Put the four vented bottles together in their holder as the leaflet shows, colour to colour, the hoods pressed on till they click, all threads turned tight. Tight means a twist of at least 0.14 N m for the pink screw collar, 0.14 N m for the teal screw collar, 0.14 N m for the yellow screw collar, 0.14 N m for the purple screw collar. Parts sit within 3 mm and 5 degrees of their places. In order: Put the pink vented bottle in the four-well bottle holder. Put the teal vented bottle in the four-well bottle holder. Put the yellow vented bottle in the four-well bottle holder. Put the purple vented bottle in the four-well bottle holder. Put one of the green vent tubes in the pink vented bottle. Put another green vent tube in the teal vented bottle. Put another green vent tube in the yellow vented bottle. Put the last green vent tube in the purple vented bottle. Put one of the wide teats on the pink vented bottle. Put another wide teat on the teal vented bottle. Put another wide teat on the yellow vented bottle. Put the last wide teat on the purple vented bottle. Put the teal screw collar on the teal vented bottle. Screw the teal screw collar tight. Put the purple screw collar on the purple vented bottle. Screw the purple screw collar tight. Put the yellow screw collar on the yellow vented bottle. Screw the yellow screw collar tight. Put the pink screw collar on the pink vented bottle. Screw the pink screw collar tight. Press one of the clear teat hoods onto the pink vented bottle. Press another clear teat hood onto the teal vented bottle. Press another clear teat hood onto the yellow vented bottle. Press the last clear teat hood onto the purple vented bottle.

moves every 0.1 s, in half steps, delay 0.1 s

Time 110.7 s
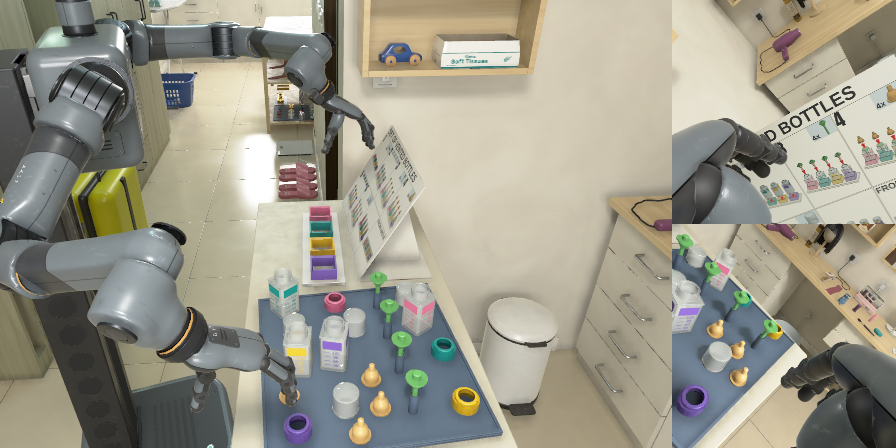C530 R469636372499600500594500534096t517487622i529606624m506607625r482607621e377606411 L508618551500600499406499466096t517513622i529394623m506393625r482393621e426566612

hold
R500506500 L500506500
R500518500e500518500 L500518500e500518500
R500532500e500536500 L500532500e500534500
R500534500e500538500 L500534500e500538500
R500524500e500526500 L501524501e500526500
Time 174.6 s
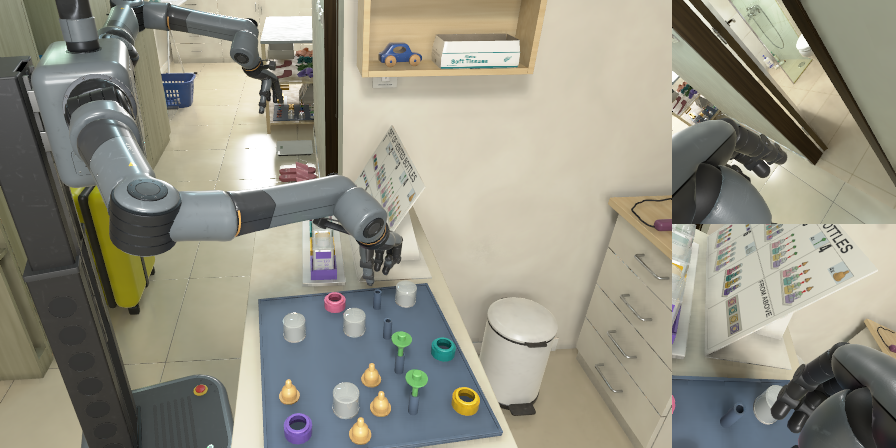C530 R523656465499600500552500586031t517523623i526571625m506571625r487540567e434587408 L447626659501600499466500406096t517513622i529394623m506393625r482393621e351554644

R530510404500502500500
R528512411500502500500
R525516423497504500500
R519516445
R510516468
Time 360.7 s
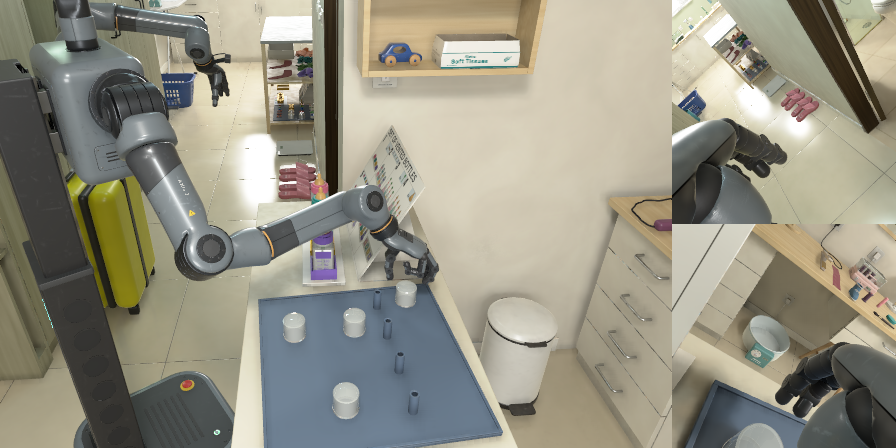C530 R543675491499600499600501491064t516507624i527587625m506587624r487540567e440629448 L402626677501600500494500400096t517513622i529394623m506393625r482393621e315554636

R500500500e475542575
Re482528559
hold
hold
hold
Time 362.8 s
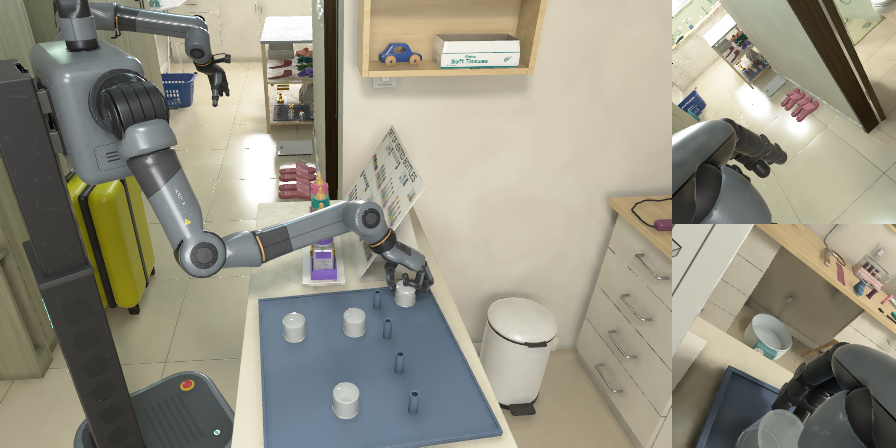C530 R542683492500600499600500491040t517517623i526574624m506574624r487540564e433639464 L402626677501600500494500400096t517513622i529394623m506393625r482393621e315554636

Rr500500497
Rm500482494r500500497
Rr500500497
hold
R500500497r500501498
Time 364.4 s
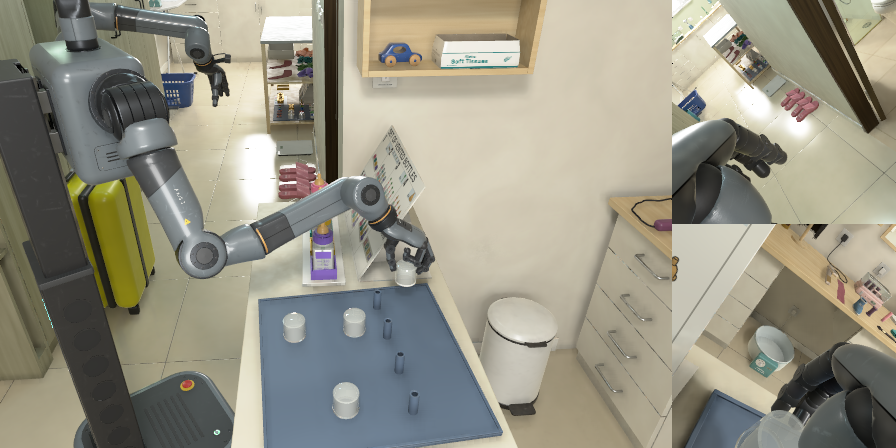C530 R541665493501600499600499499040t516517623i526572625m506573624r487542557e435638461 L402626677501600500494500400096t517513622i529394623m506393625r482393621e315554636

R477404522500486503500
R471410531500488500500
R461416540500488500500
R451428553499486501500t505536489r500501499
R445444564500486503500
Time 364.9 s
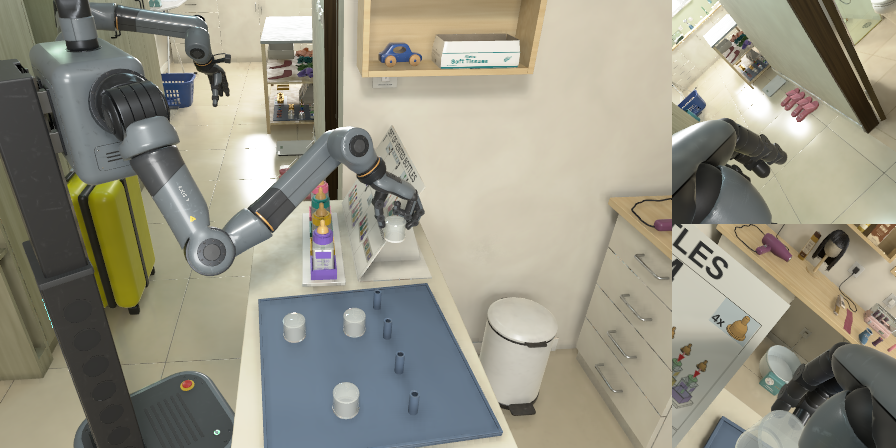C530 R533641501500600499599500511040t516517623i526572625m506573624r487542557e439636460 L402626677501600500494500400096t517513622i529394623m506393625r482393621e315554636

R444464571501488501500
R441480577500488500500
R439492581500488503500
R442494584500488503500
R446496585500486500500e505504526
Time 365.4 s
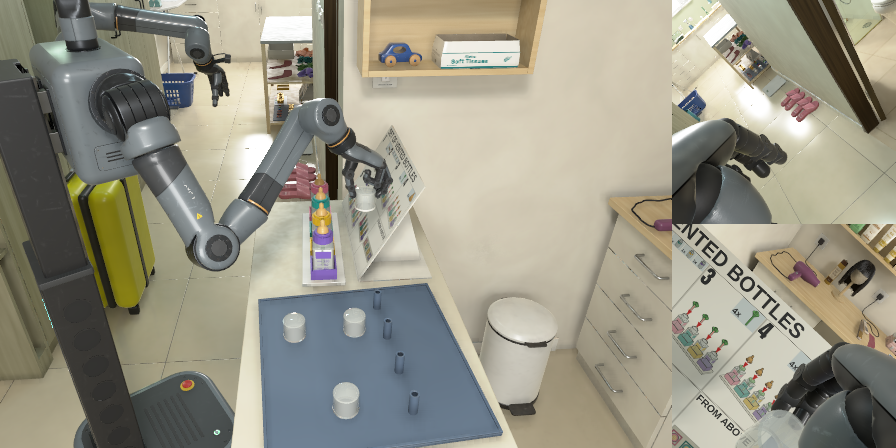C530 R517634521500600499597500523039t517517623i526573625m506574624r486543556e439637466 L402626677501600500494500400096t517513622i529394623m506393625r482393621e315554636

R449498585500486500500e507502527
R453496587501488501500e509500536
R454496591501488501500
R457498591501486501500
R459496593501486501500
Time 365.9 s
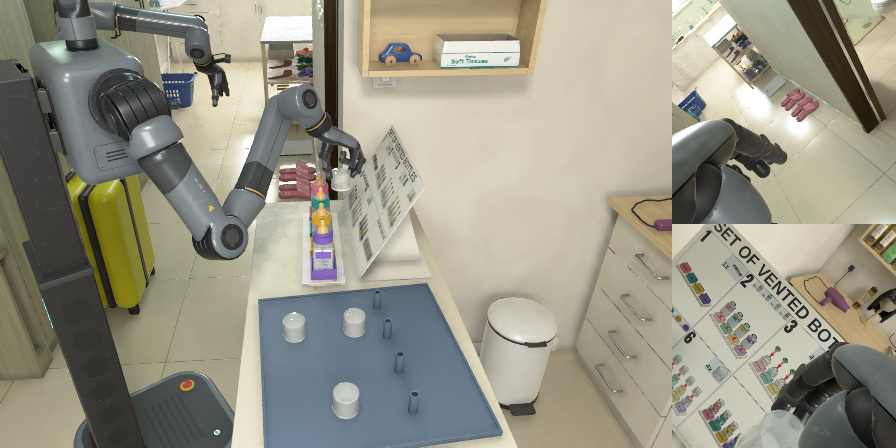C530 R503633546500600499594500535039t517517623i526573625m506574624r486543556e441638475 L402626677501600500494500400096t517513622i529394623m506393625r482393621e315554636

R462498593501486501500
R467498593500488500500
R470502593500488500500
R471508594501486501500
R474516589501488501500
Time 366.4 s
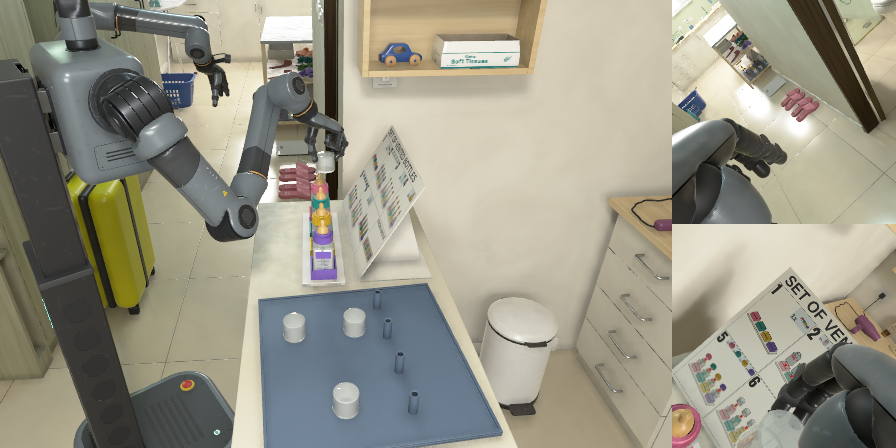C530 R493633572500600498589501546039t517517623i526573625m506574624r486543556e445636491 L402626677501600500494500400096t517513622i529394623m506393625r482393621e315554636

R480528577501488499500
R488534556501490499500
R495532530501494501500
R498532510
R500536500
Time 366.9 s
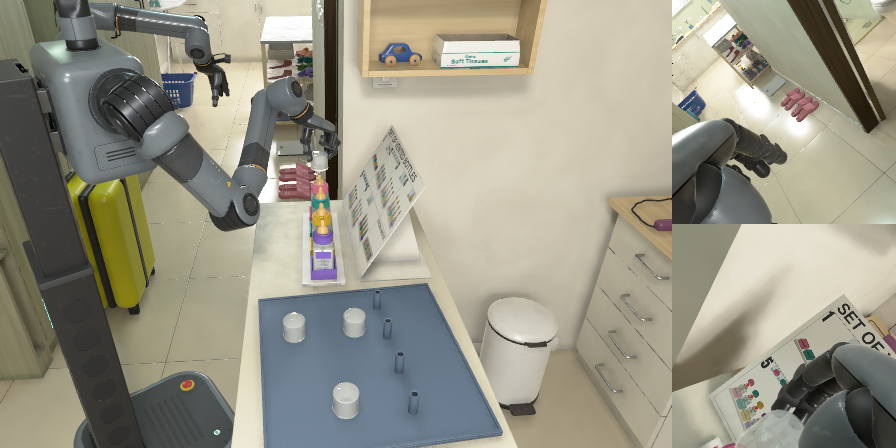C530 R489641588499600498584502553039t517517623i526573625m506574624r486543556e445634499 L402626677501600499494500400096t517513622i529394623m506393625r482393621e315554636

R500534497
R501530499501498499500e497506483
R500520500e502504487
R500510500500500500500
hold
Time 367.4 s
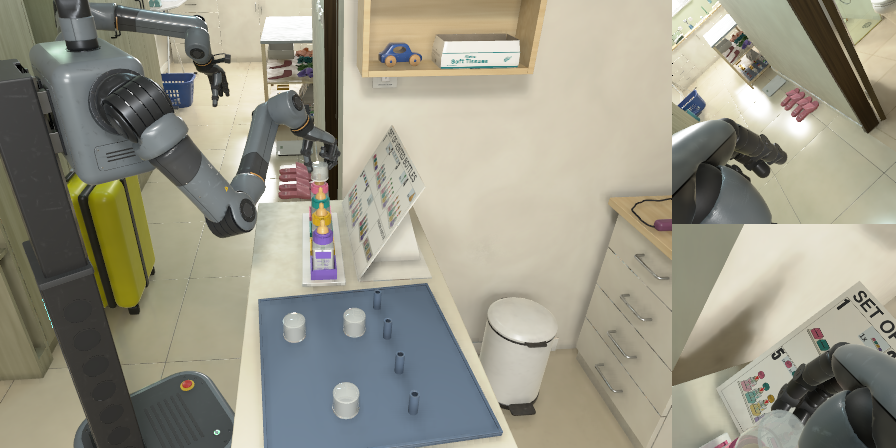C530 R489648587500600499584501554039t517517623i526573625m506574624r486543556e444636496 L402626677501600499494500400096t517513622i529394623m506393625r482393621e315554636

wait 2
R499502499
R497506497501500499500
R499510496
R500510497
R500510500
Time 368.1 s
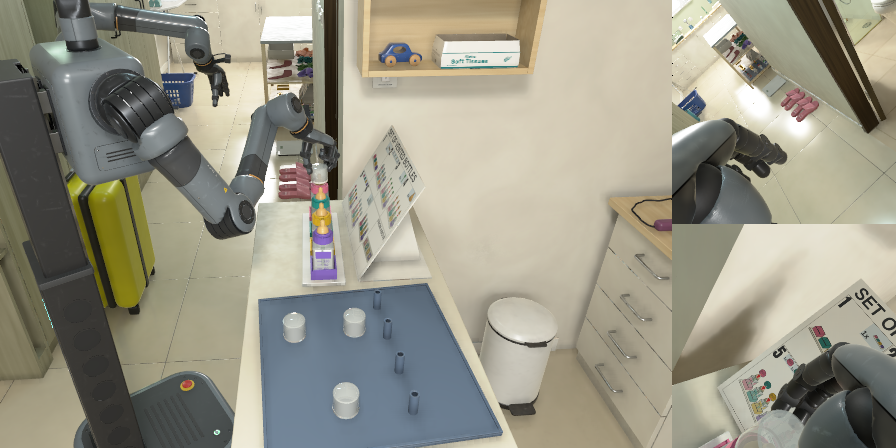C530 R489650587500600499584500554039t517517623i526573625m506574624r486543556e443637495 L402626677501600499494500400096t517513622i529394623m506393625r482393621e315554636

R500512500
R500512500
R501510499
R501510499
R500512500
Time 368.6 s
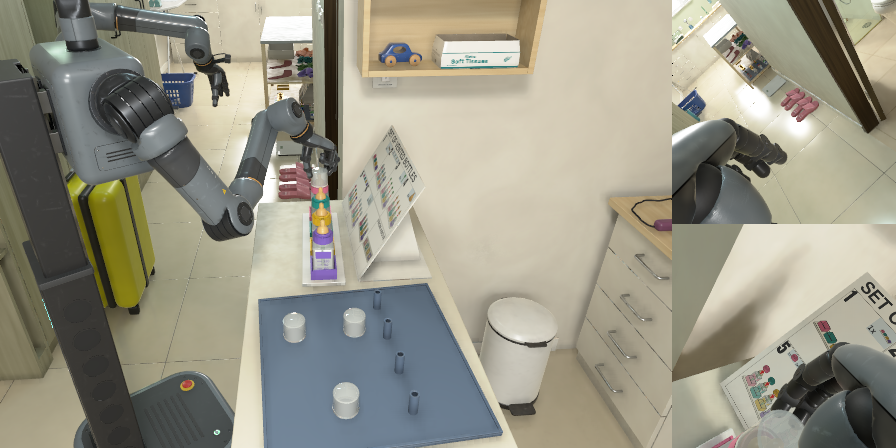C530 R489653587500600499584500554039t517517623i526573625m506574624r486543556e442637494 L402626677501600499494500400096t517513622i529394623m506393625r482393621e315554636

R500516500
R500520500
R500524500
R501528499
R501532499
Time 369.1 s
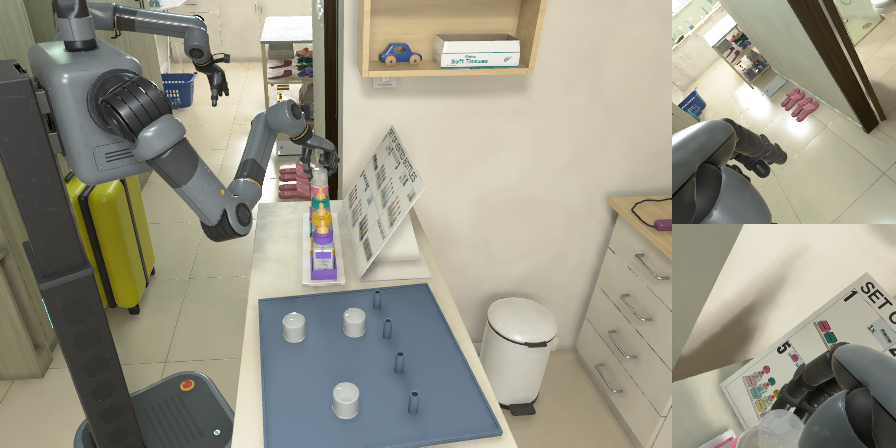C530 R489653587501600500584499554039t517517623i526573625m506573624r486543556e442637494 L402625677501600500494500400096t517513622i529394623m506393625r482393621e315554636

R501536499
R500540500
R500544500
R506504503499500501500
hold
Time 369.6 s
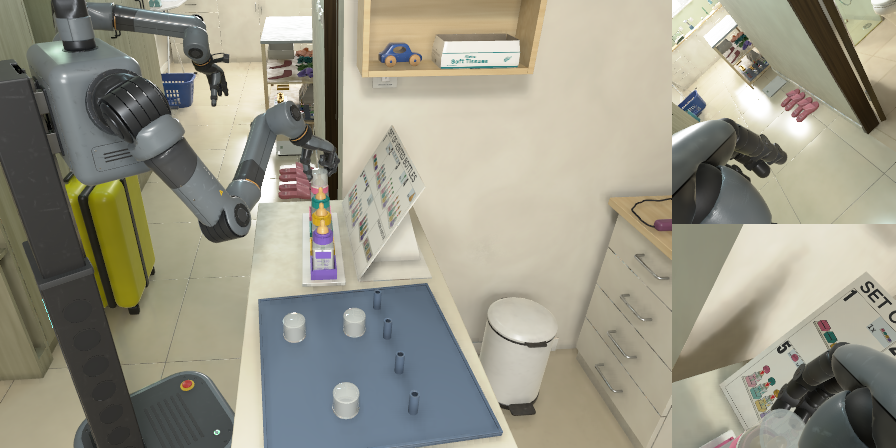C530 R489654587502600501584498554039t516517623i526572625m506573624r486543556e441637493 L401625677501600500494500400096t517513622i529394623m506393625r482393621e315554636

hold
R500508500500500500500
hold
hold
hold
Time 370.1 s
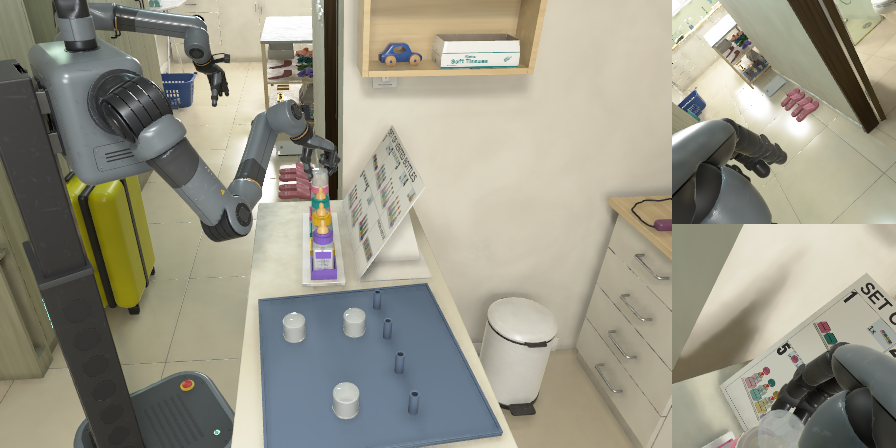C530 R489653587501600501584499554039t516517623i526572625m506573624r486543556e442637494 L402625677501600500495500400096t517513622i529394623m506393625r482393621e315554636

R501504501t502524495i499488497m500489497
R503500500t500506500i500497500m500497500 L501502501
Rt500499500i500501500m500501500
Rt500499500i500502500m500501500
R500502500t500499500i500502500m500502500
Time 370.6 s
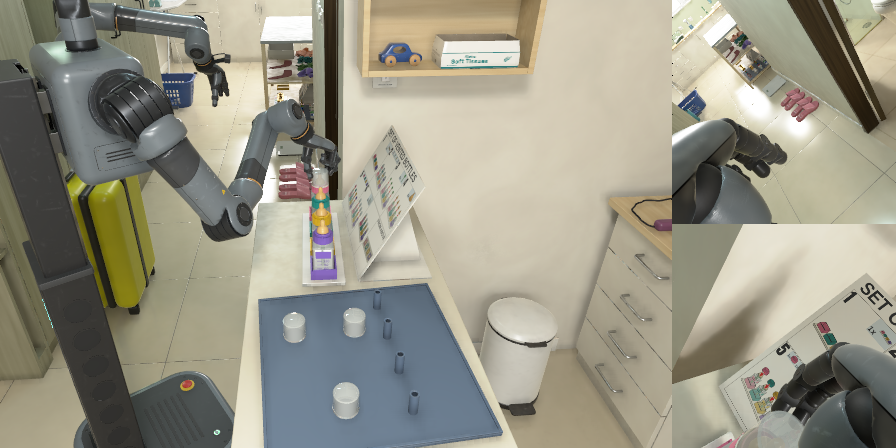C530 R489653588501600500584499554043t516514623i526573625m506574625r486543556e442637494 L402626677501600500494500400096t517513622i529394623m506393625r482393621e315554636

R500498500t500499500i500503500m500503500
R500482500t501496500i501507500m500507500r500499502
R503466494t501491500i501512500m500512500r500499505
R515462469t501493500m500509500r500499505
R528466440t500497500r500499505
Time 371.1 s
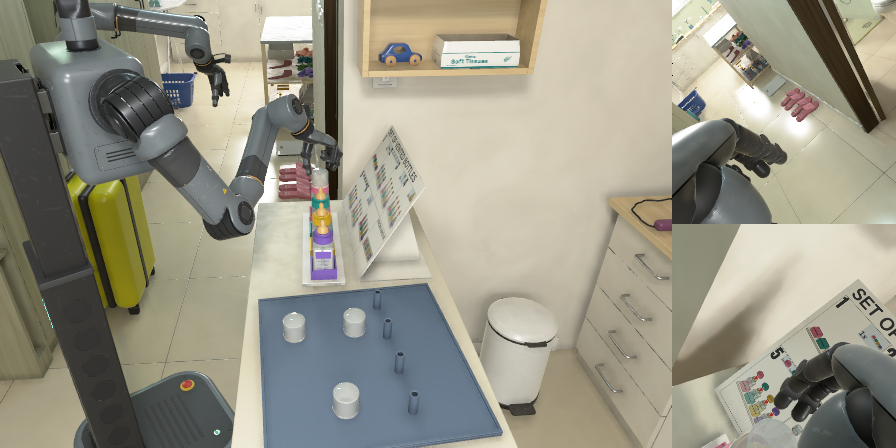C530 R490649586501600501584499554060t517507624i527584625m506585625r487542560e442637495 L402626677501600499494499400096t517513622i529394623m506393625r482393621e315554636

R537482417500498500500r500499505
R541498405r500499504
R540506403r500499503
R537508403499498501500
R536512402e486498425
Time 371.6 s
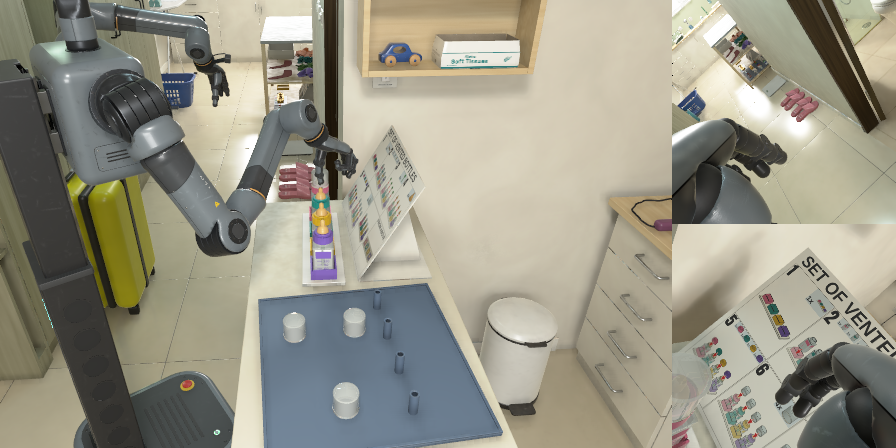C530 R500646563501600501584499555064t517506623i527587625m506587624r487540566e442638480 L402626677501600499494500400096t517513622i529394623m506393625r482393621e315554636

R533514402e482494426
R530514402
R527512399
R524514399
R523514400499498501500
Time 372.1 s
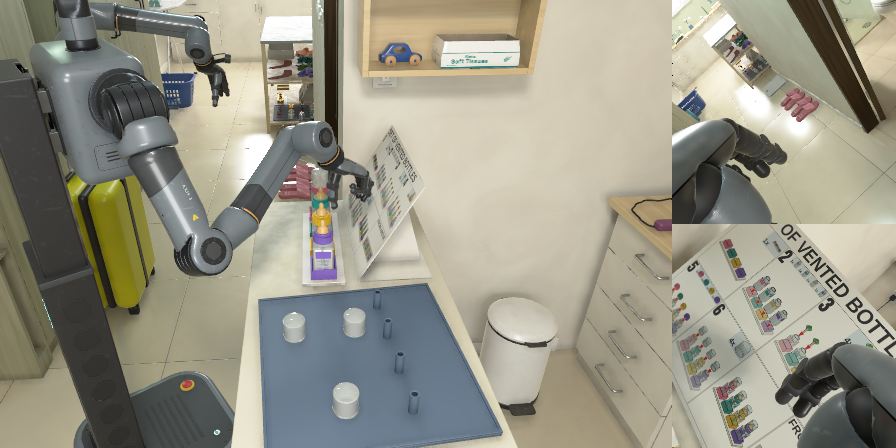C530 R509649535500600501583499556064t517506623i527587625m506587624r487540566e436637460 L402626677501600499494499400096t517513622i529394623m506393625r482393621e315554636

R520514397
R517512397
R513514396499500499500
R512514397
R509514397
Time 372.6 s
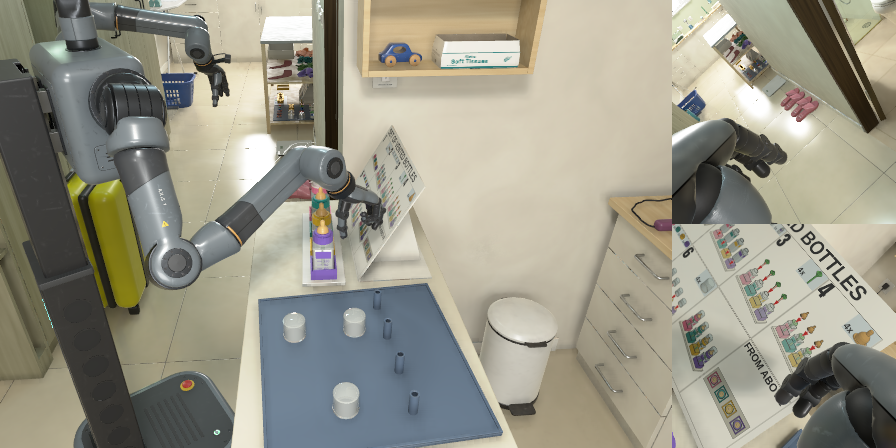C530 R514653507500600501582499557064t517506623i527587625m506587624r487540566e426633444 L402626677501600499494499400096t517513622i529394623m506393625r482393621e315554636

R506514397499498501500
R505514395
R503514397
R498514397
R495512397
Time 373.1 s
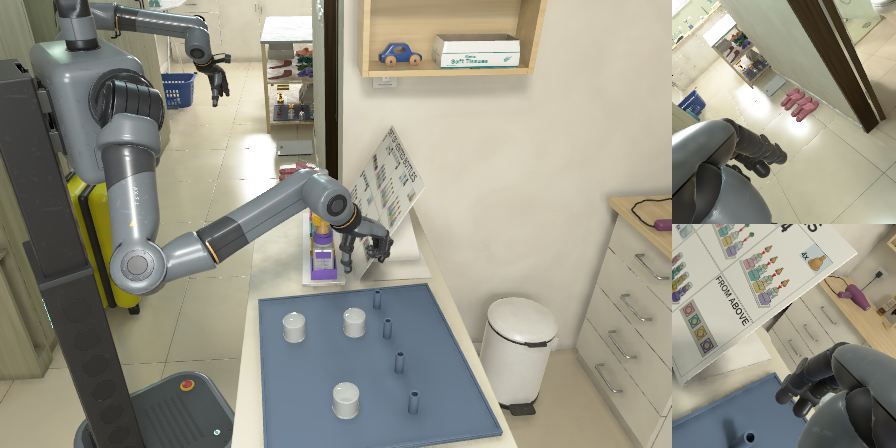C530 R516657478500600500582500558064t517506623i527587625m506587624r487540566e416628434 L402626677501600499494499400096t517513622i529394623m506393625r482393621e315554636

R493512398500498500500
R491514395e473486481
R488514398499500501500e478488485
R486514396499500501500
R484514396
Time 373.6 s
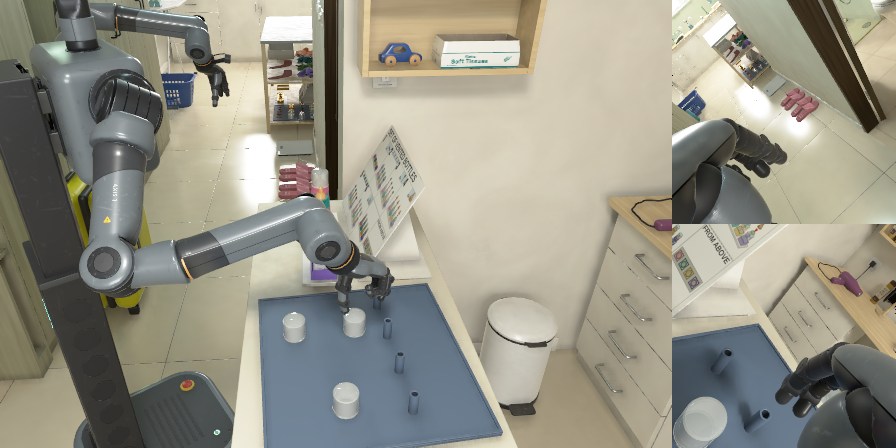C530 R514660449500600501581500558064t517506623i527587625m506587624r487540566e408623428 L402626677501600499494499400096t517513622i529394623m506393625r482393621e315554636

R479516398
R478522399499498501500
R478528405
R480536416
R483542433
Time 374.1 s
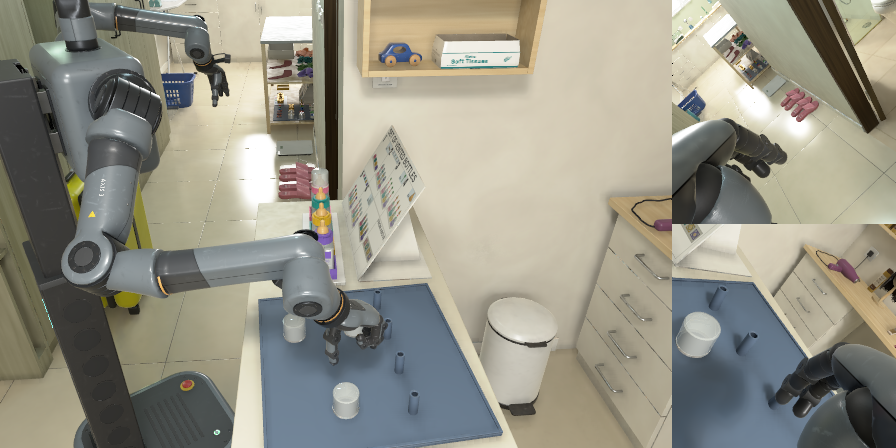C530 R508666422499600500580500559064t517506623i527587625m506587624r487540566e404619424 L402626677501600499494500400096t517513622i529394623m506393625r482393621e315554636

R488540459
R493534481
R497518494
hold
R500500500
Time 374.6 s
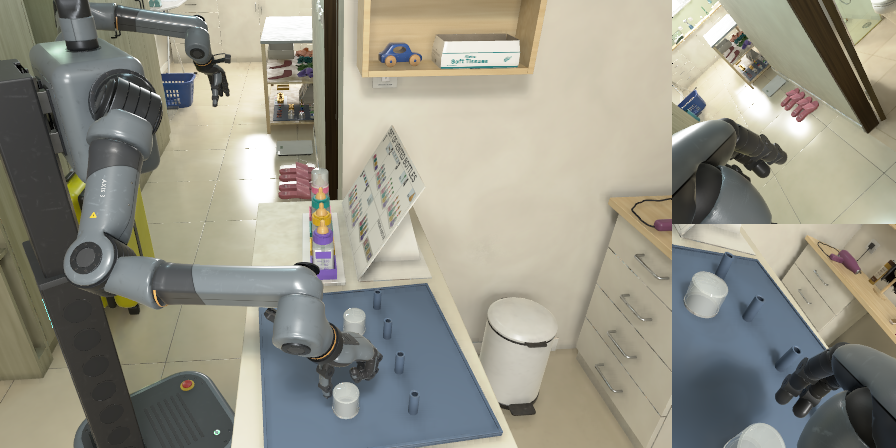C530 R506675414499600500580501559064t517506623i527587625m506587624r487540566e405619424 L402626677501600500494500400096t517513622i529394623m506393625r482393621e315554636

hold
R500504500t500503500i500499500m500497500
R499518501t500506500i500496500m500495500
R499532501m500495500
R497536500t500505500i500496500m500495500
R497532500t500504500i500496500m500495500
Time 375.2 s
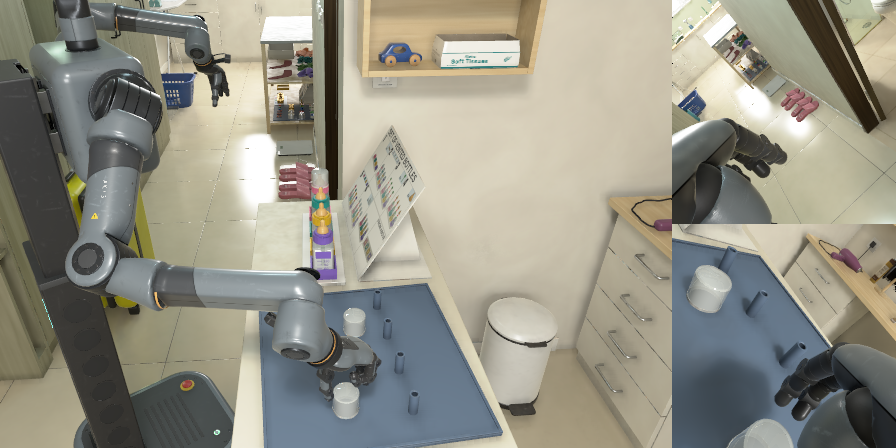C530 R506679414499600500580501559056t517511623i527584625m506583625r487540566e405621425 L402626677501600500494500400096t517513622i529394623m506393625r482393621e315554636

R500520500t500504500i500496500m500495500
Rt500504500i500495500m500495500
Rt500504500i500495500m500495500
Rt500499500i499494500m500499500
Ri499494500m500501500
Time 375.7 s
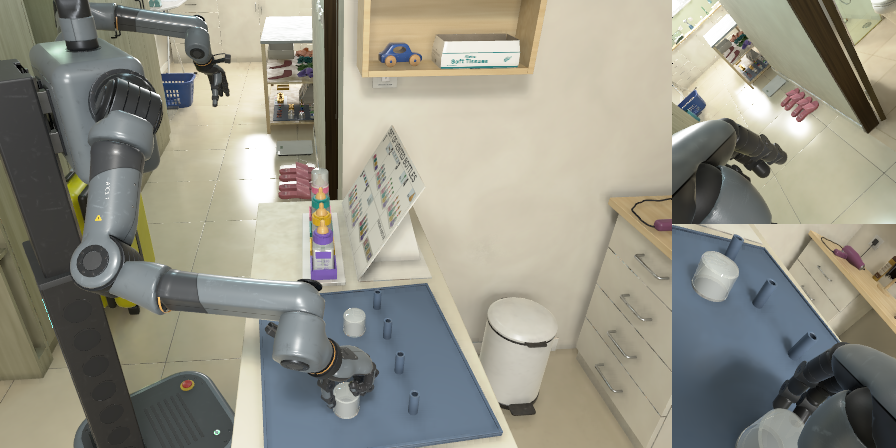C530 R506683414499600500580501559045t517515624i526577625m506576625r487540566e406622426 L402626677501600500494500400096t517513622i529394623m506393625r482393621e315554636

Rt500501500i500499500m500499500
Rt501515498i500495498m500493498r500500499
Rt502529494i499489497m500487496r500500497
Rt503536490i499483496m500483495
Ri499483496m500483495r500500497
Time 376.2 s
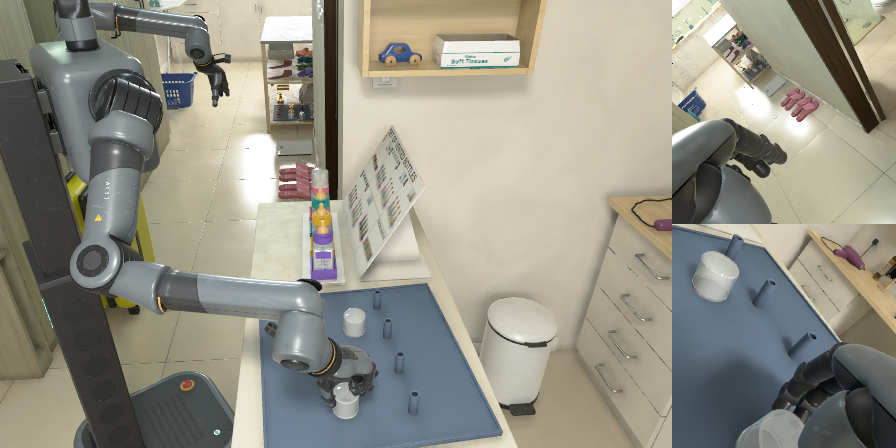C530 R505683414499600500580501559041t517517623i526574624m506575624r487540565e406622426 L402626677501600500494500400096t517513622i529394623m506393625r482393621e315554636

Rt504535490i499482496m500482494r500500497
Rr500500497
R500498500r500500497
R501484507500498500500
R507468519r500501497
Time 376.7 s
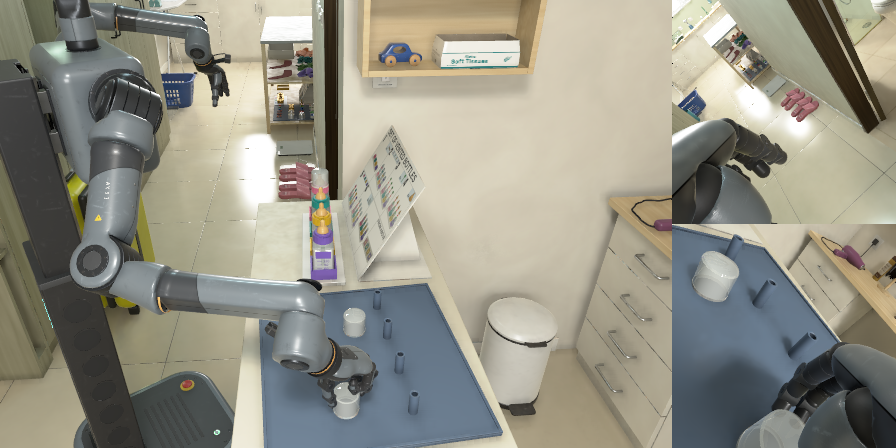C530 R505683414499600500580501559040t516517623i526573624m506575624r487540560e406622426 L402626677501600500494500400096t517513622i529394623m506393625r482393621e315554636

R515460541500496500500
R520458567500494500500
R524458585500494500500r500501499
R525462592500494500500
R524466599500494500500
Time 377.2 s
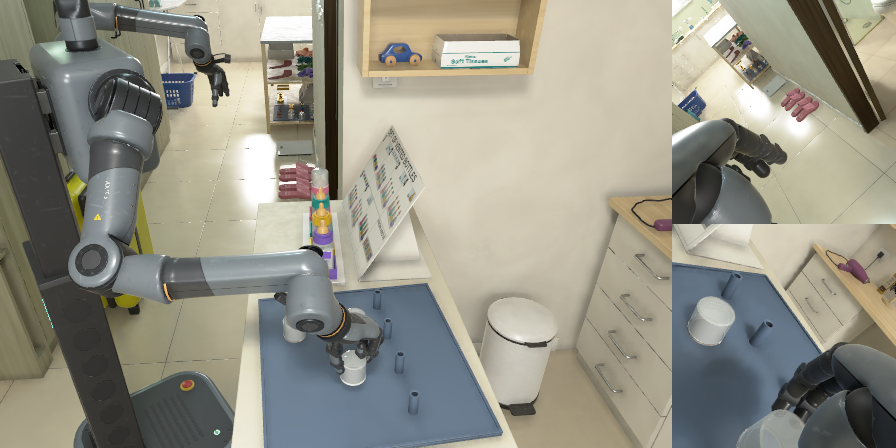C530 R510673427499600500578501563040t516517623i526573624m506574624r487541557e406621426 L402626677501600500494500400096t517513622i529394623m506393625r482393621e315554636

R521470599500494500500
R518470599501494499500
R515470599501494499500
R511470603500494500500
R507470602501494501500
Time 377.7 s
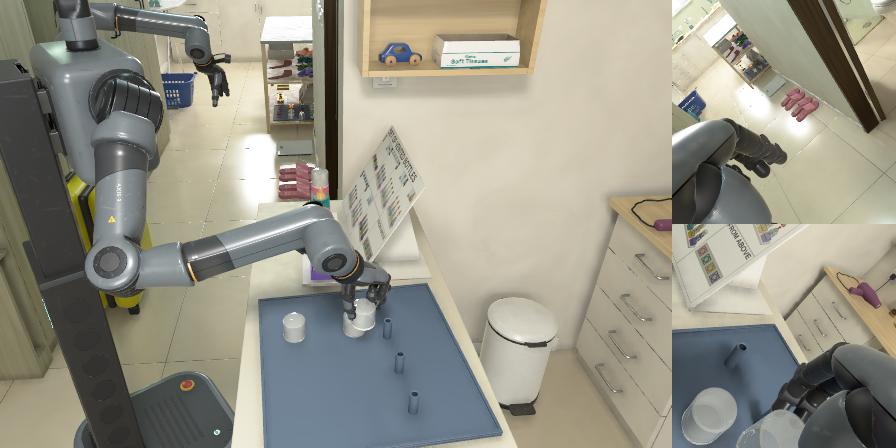C530 R515664455499600499574501567040t516517623i526573624m506574624r487542557e411623428 L402626677501600500494500400096t517513622i529394623m506393625r482393621e315554636

R504470602501494501500
R502470600501494499500
R497470600501494499500
R494470600500494500500
R492470602500494500500e541512528
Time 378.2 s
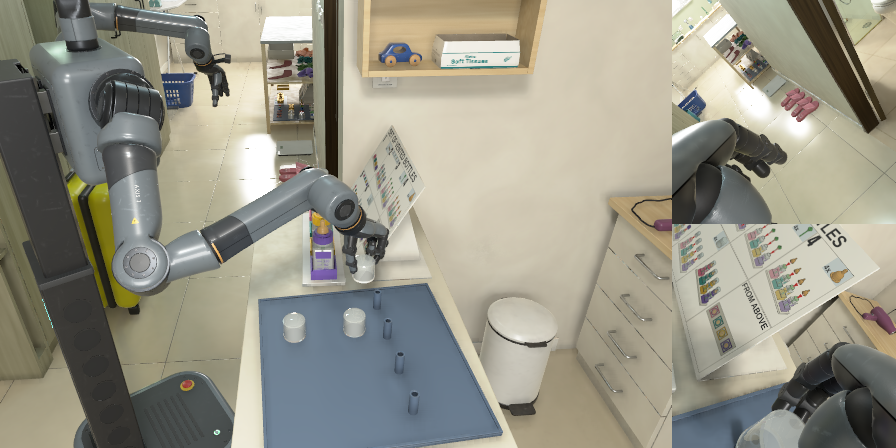C530 R515656483499600500570501571040t516517623i526573624m506574624r487542557e420626432 L402626677501600500494500400096t517513622i529394623m506393625r482393621e315554636

R488470603501494499500e540514530
R483470600500494500500e540510530
R480470597500492500500
R477468600
R474470597501494501500
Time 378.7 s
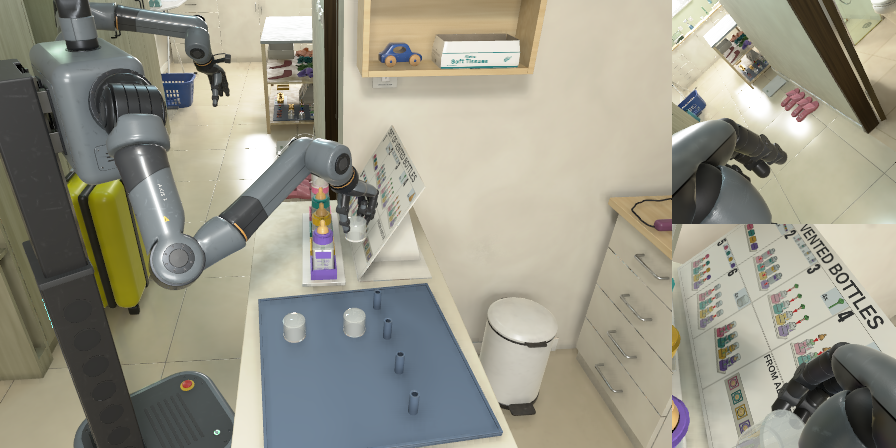C530 R511648511499600499566501575040t516517623i526573624m506574624r487542557e431629440 L402626677501600500494500400096t517513622i529394623m506393625r482393621e315554636

R471470597503492500500t505535489r500501499
R469472597501494499500
R464472596500494500500
R461472595500494500500
R457478594500494500500
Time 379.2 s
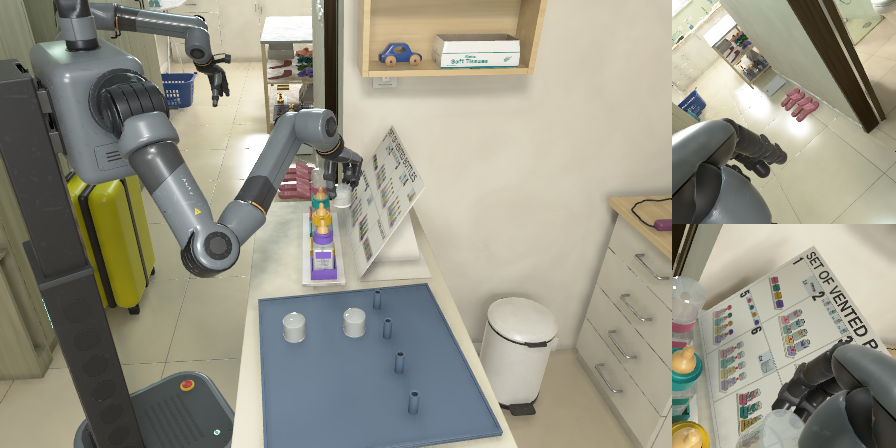C530 R503640538499600499562501579040t517518623i526574625m506575624r486543556e444630452 L402626677501600500494500400096t517513622i529394623m506393625r482393621e315554636

R456484593501494501500
R459498584501494501500
R462512570501494499500
R475522543501496499500
R487530521
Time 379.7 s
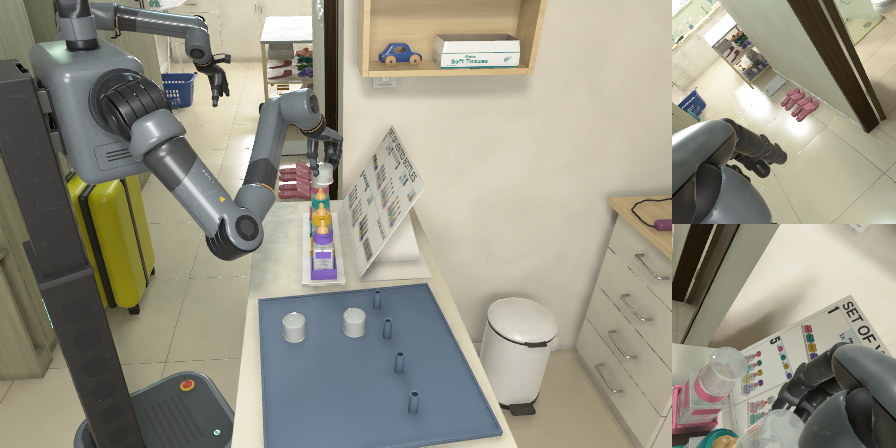C530 R492638562500600498557501582040t517518623i526574625m506575624r486543556e451631468 L402626677501600500495500400096t517513622i529394623m506393625r482393621e315554636

R496532507
R499534501
R500532500
R500528500
R499516499
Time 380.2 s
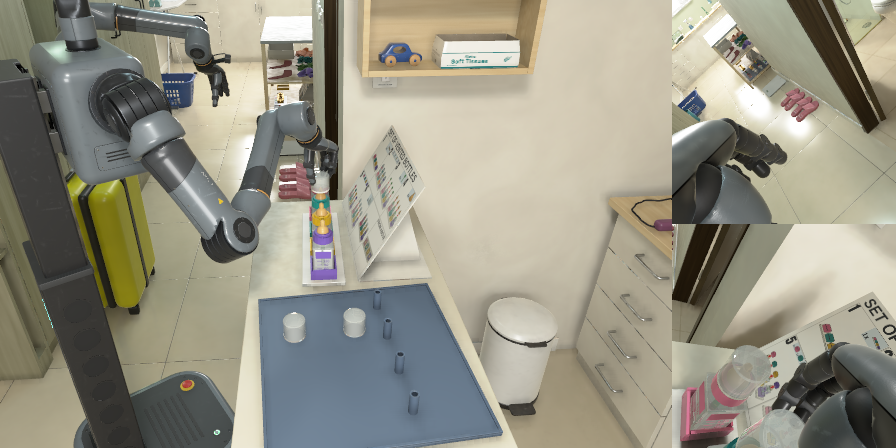C530 R490647565500600499557501582040t517518623i526574625m506575624r486543556e448633468 L402626677501600500494500400096t517513622i529394623m506393625r482393621e315554636

hold
hold
hold
R501502499
R503506500
R503510500
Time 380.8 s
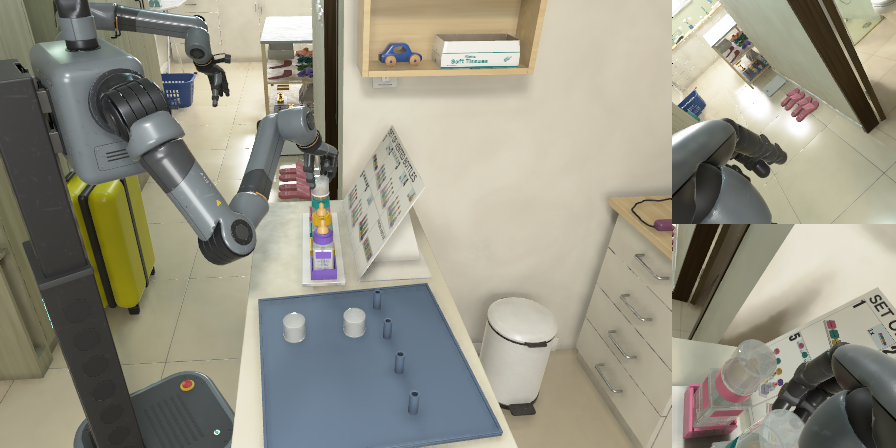C530 R490649565500600499557501582040t517518623i526574625m506575624r486543556e447633467 L402626677501600500494500400096t517513622i529394623m506393625r482393621e315554636

R501510499
R500510500
R500510500499500499500
R500512500
R500512500
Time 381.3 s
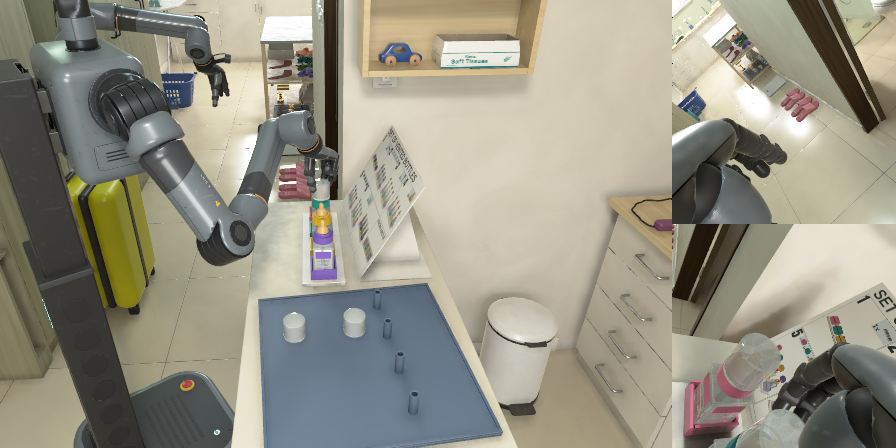C530 R490652565500600499557501582040t517518623i526574625m506575624r486543556e446633466 L402626677501600500494500400096t517513622i529394623m506393625r482393621e315554636

R499512499
R500516497
R501516499
R501520499
R501524499
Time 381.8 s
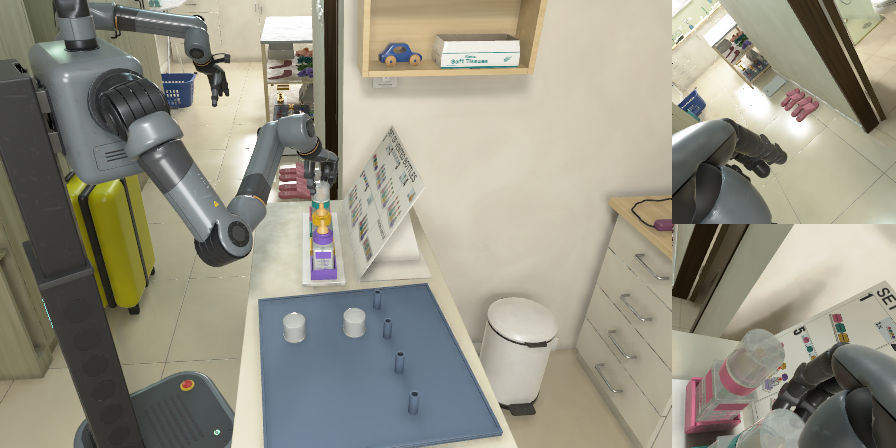C530 R490653565501600499557500582040t517518623i526574625m506574624r486543556e446634466 L402626677501600500494500400096t517513622i529394623m506393625r482393621e315554636

R501528499
R501532499
R503536500
R501540499
R506504503500500500500
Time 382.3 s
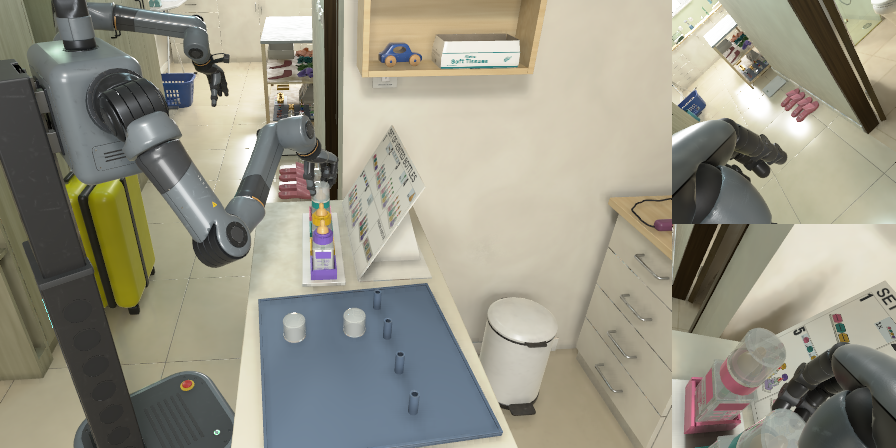C530 R490654565502600499557500582040t517517623i526573624m506574624r486543556e445634466 L401625677501600500494500400096t517513622i529394623m506393625r482393621e315554636

hold
hold
hold
hold
hold
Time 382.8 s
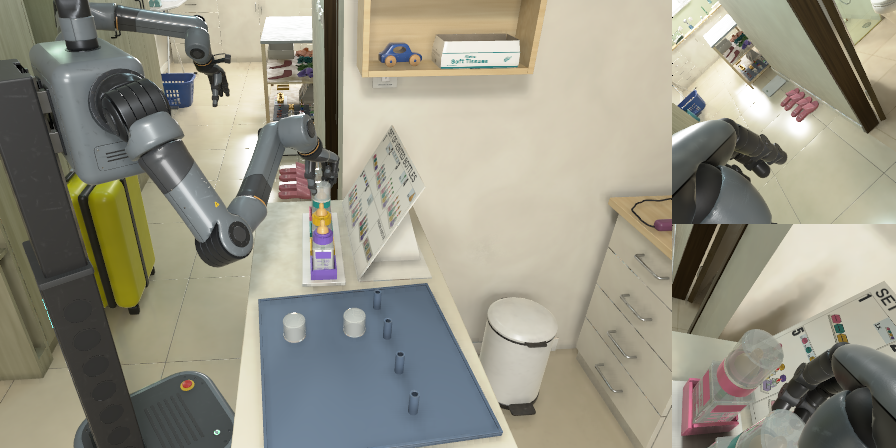C530 R490654565502600499557500582040t517517623i526573624m506574624r486543556e446634466 L402626677501600500494500400096t517513622i529394623m506393625r482393621e315554636

hold
hold
hold
R503504500t502532491i499484496m500485495
R503500500t501515498i499493499m500493499
Rt500499500i500501500m500500501
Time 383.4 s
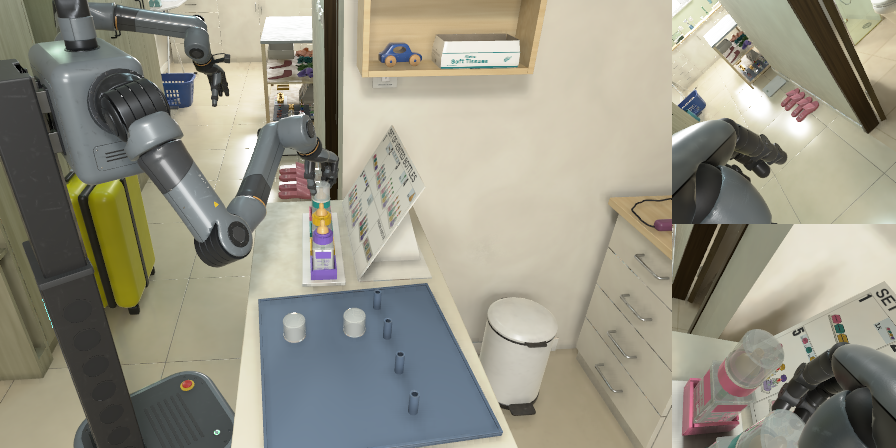C530 R490654565502600499557500582040t517517623i526573624m506574624r486543556e446634466 L402626677501600500494500400096t517513622i529394623m506393625r482393621e315554636

Rm500501500
Rt500499500i500502500m500502500
R500498500t500499500i500502500m500502499
R500484500t500497500i500504500m500504500
R501466496500498500500t500492500i501509500m500509500r500498504
